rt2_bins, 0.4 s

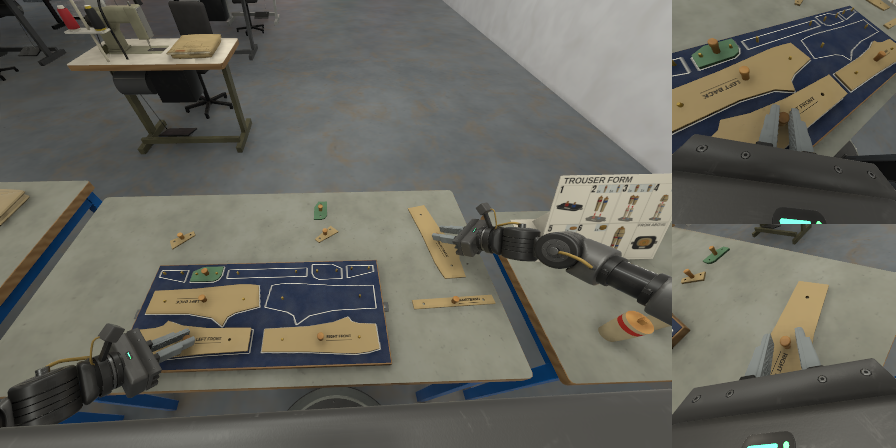R 575 -339 38, 61 55 -58, 67 -74 0, 31. L 302 323 53, 56 -57 -61, -72 -69 -1, 14. Base. Camera 126 -3 660, 62 -3 -78, -5 -100 0

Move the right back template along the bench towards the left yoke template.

0 131 131 122 128 128 128 183 128 128 120 128 128 128 255 128 128 128
